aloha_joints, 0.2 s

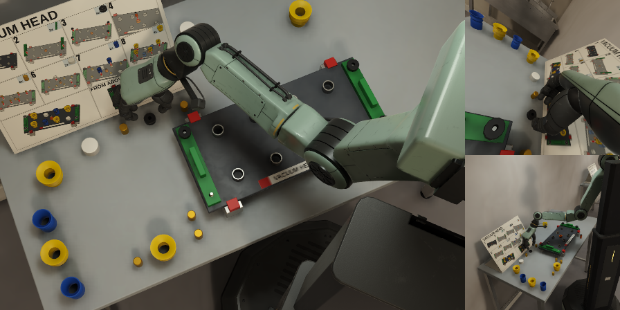R joints -72 16 75 29 -68 -55, 150 561 910, 0 0 -100, -52 86 0, 45, tips 19 24 149, 31 88 150, 8 88 149, -13 49 80. Torso joints 837. Base. Camera -296 164 2245, 30 13 -94, 41 -91 1
[-1.258, 0.278, 1.311, 0.513, -1.181, -0.954, 0.39, 0.019, 0.024, 0.149, 0.031, 0.088, 0.150, 0.008, 0.088, 0.149, -0.013, 0.049, 0.080, 0.837, 0.000, 0.000, 0.000]

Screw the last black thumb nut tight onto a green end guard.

[-1.239, 0.334, 1.193, 0.590, -1.215, -1.154, 0.39, 0.019, 0.024, 0.149, 0.031, 0.088, 0.150, 0.008, 0.088, 0.149, -0.013, 0.049, 0.080, 0.837, 0.000, 0.000, 0.000]
